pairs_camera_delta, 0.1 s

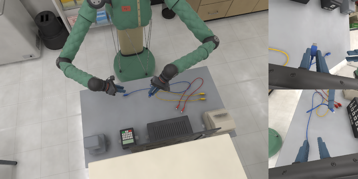R -77 0 1231, 78 15 61, 40 63 -66, 25. L 116 23 1221, -50 65 57, -87 -37 -34, 16. Base. Camera 2096, -5 -42 -91

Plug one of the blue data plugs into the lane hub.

R: position x=-20 y=+6 z=+5 rotation rx=+4.7 ry=-3.3 rz=+6.2 | L: position x=+26 y=+25 z=-6 rotation rx=-4.3 ry=+3.1 rz=-7.8 grip=-16 | base forward=+0 left=+0 turn_left=+0.0
